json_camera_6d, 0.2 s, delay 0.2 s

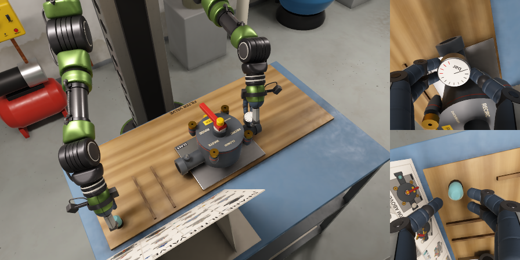R -240 248 854, 5 61 79, -42 -71 57, 36, tips 0 -27 145, 12 26 147, -12 26 146. L 191 -45 1002, 5 61 79, 9 79 -61, 41, tips 0 29 145, 12 -29 146, -12 -29 146. Base. Camera 903, -5 -61 -79
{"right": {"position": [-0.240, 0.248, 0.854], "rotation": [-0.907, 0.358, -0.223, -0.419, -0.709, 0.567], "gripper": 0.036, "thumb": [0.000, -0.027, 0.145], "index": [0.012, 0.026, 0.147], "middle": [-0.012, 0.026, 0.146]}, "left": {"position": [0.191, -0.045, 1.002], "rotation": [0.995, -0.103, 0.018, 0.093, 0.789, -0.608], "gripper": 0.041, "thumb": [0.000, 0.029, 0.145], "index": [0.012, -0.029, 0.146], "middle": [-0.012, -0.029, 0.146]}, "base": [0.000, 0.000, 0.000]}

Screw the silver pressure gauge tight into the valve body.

{"right": {"position": [-0.240, 0.248, 0.854], "rotation": [-0.907, 0.358, -0.222, -0.419, -0.709, 0.567], "gripper": 0.037, "thumb": [0.000, -0.027, 0.145], "index": [0.012, 0.027, 0.147], "middle": [-0.012, 0.026, 0.147]}, "left": {"position": [0.190, -0.045, 1.002], "rotation": [0.859, 0.383, -0.339, -0.509, 0.699, -0.502], "gripper": 0.025, "thumb": [0.000, 0.010, 0.139], "index": [0.012, -0.014, 0.143], "middle": [-0.012, -0.015, 0.143]}, "base": [0.000, 0.000, 0.000]}
